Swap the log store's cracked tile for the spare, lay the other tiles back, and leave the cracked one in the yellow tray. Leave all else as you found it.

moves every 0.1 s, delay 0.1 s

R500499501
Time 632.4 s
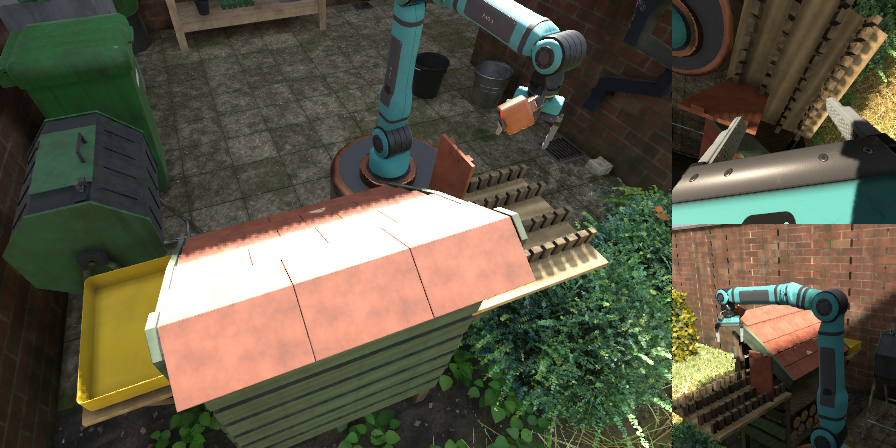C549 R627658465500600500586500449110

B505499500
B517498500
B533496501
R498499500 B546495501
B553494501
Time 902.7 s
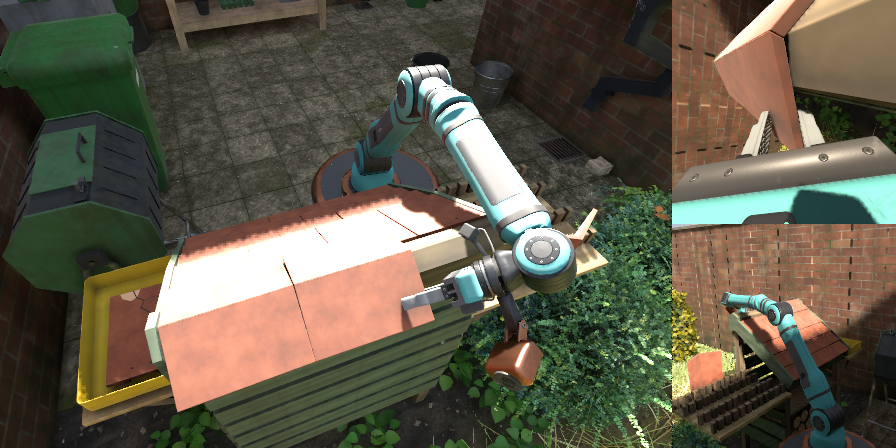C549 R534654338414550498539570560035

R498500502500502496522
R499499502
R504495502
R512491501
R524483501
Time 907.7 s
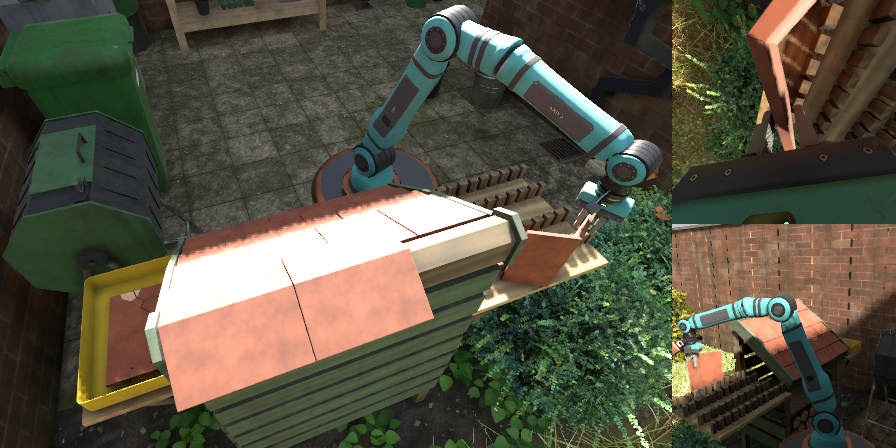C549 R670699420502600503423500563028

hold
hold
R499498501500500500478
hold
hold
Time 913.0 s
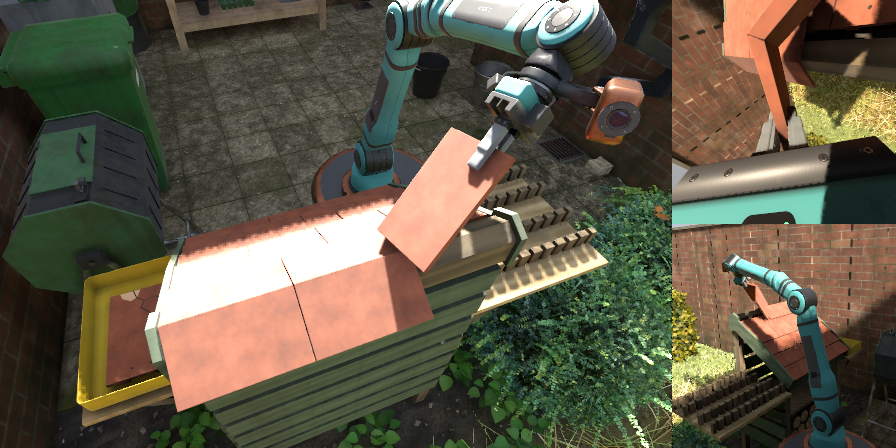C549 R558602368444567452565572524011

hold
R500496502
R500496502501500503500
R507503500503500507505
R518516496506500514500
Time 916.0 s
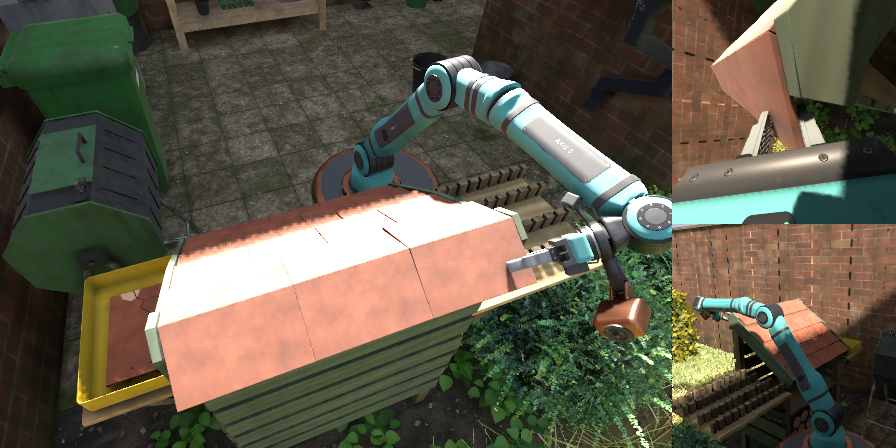C549 R585654358413550499539570559035

hold
R497500502501501496521
R498499502
hold
hold
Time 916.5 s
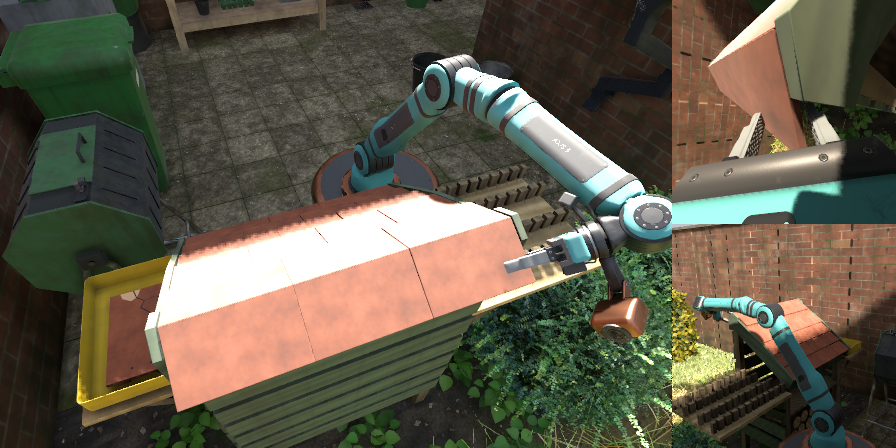C549 R584654358415552499542569559056

R501498502
R505495502
R512491501499500499500
R524483500498498499500
R533477501497496499500
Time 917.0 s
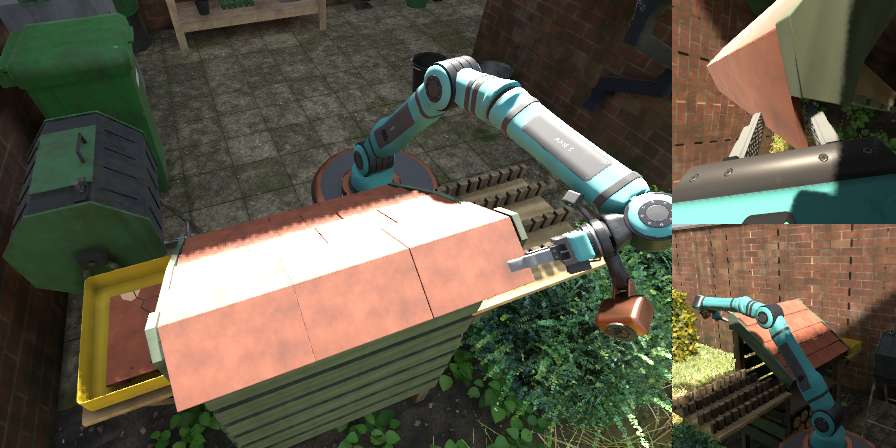C549 R587652358415553500542568559056

R533471509496495498500
R528468518496495498500
R519462526495496497500
R515459529495496497500
R510462526496497497500
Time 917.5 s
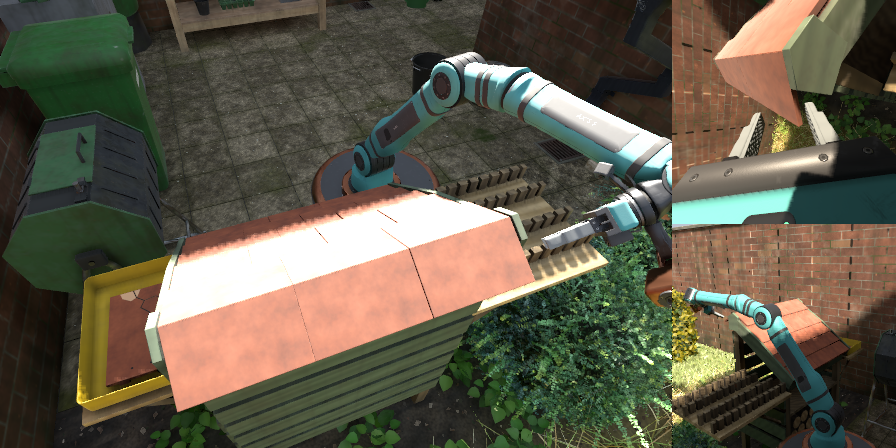C549 R601640363417555490540571558056

R507470520497498498500
R503483512498499499500
hold
hold
hold
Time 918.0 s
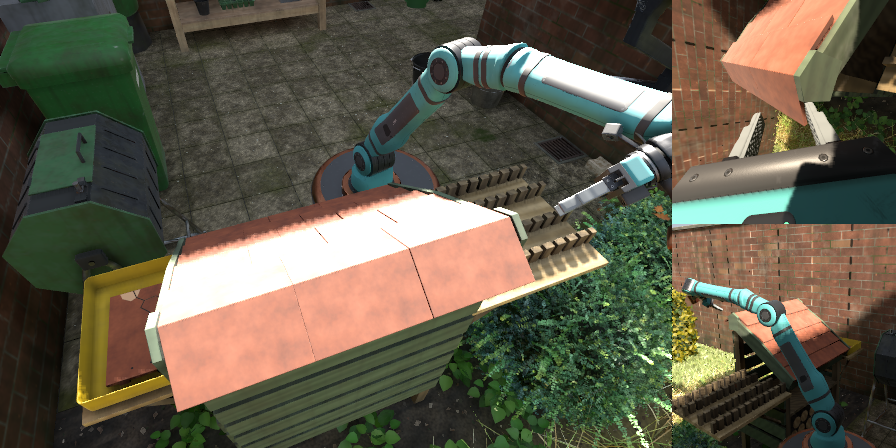C549 R604628371419557485541572556056

hold
hold
hold
hold
hold
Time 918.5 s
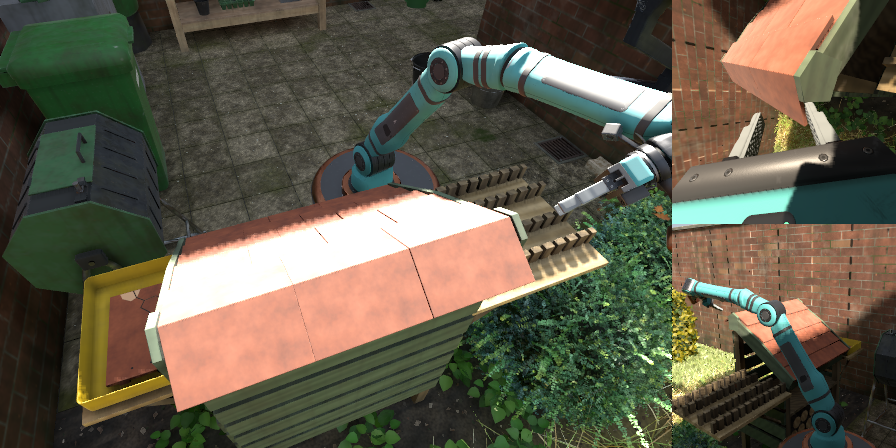C549 R604628371419557485541572556056

hold
hold
hold
hold
hold
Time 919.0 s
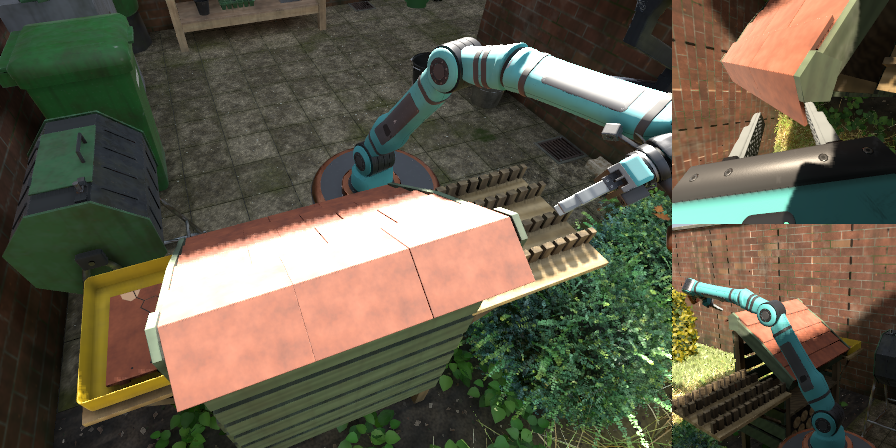C549 R604628371419557485541572556056

done
